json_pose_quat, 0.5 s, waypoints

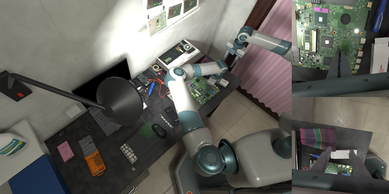R 698 -220 147, 0 0 -100, -87 -49 0, 56. L 585 -66 24, 0 0 -100, 68 -73 0, 4. Base. Camera 24 460 1131, 47 -4 -88, -19 -98 -5
{"right": {"position": [0.698, -0.220, 0.147], "rotation": [0.002, -0.862, 0.506, 0.001], "gripper": 0.056}, "left": {"position": [0.585, -0.066, 0.024], "rotation": [0.001, -0.931, -0.366, -0.001], "gripper": 0.004}, "base": [0.000, 0.000, 0.000]}

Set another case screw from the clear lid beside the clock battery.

{"left": {"position": [0.585, -0.065, 0.024], "rotation": [0.003, -0.930, -0.366, -0.001], "gripper": 0.014}}
